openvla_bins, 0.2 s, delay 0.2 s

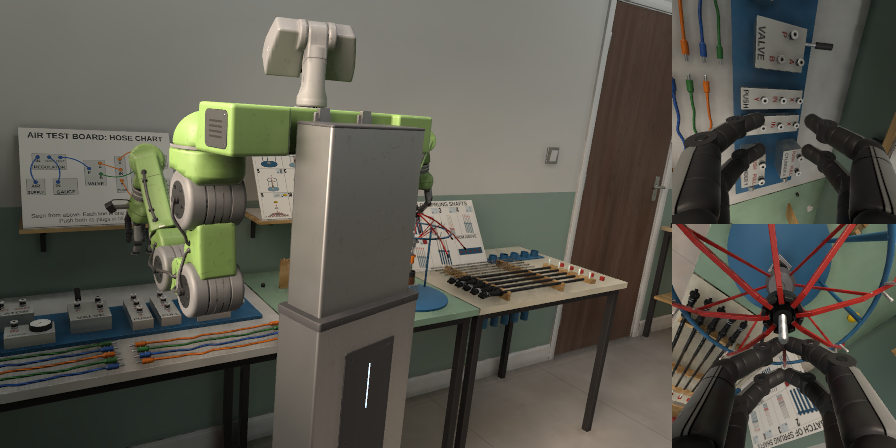R 287 -50 1833, 2 87 49, -95 -14 29, 0, tips 18 -6 146, 18 8 147, -18 6 145, -18 -5 145. L -525 53 1388, -28 82 50, -50 -57 65, 40, tips 18 28 147, 18 -28 146, -18 -28 147, -18 28 146. Base. Camera 639, 7 -97 -22

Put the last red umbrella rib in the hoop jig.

128 128 128 128 129 128 1 128 128 128 128 128 128 128 128 128 128 128 128 128 128 128 128 128 128 81 128 128 128 128 128 128 128 128 128 128 128 128 128 128 128
